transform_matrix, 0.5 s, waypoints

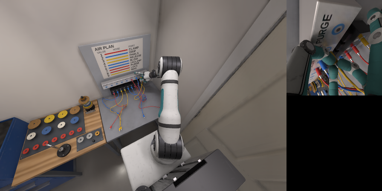R 755 -203 196, 70 37 -61, -70 48 -52, 10, tips 0 -10 129, 90 -29 145, 10 10 132, -10 11 132, -89 -29 145. Base. Camera 12 150 880, 57 -29 -77, -45 -89 0
matrix: -0.102 -0.705 0.702 0.755 -0.796 0.482 0.367 -0.203 -0.597 -0.521 -0.610 0.196; gripper: 0.010; thumb: 0.000 -0.010 0.129; index: 0.090 -0.029 0.145; middle: 0.010 0.010 0.132; ring: -0.010 0.011 0.132; little: -0.089 -0.029 0.145
base: 0.000 0.000 0.000

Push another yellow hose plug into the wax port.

matrix: -0.102 -0.705 0.702 0.758 -0.796 0.481 0.367 -0.208 -0.597 -0.521 -0.610 0.201; gripper: 0.000; thumb: 0.000 -0.009 0.129; index: 0.088 -0.029 0.145; middle: 0.005 0.008 0.129; ring: -0.005 0.007 0.129; little: -0.090 -0.029 0.145
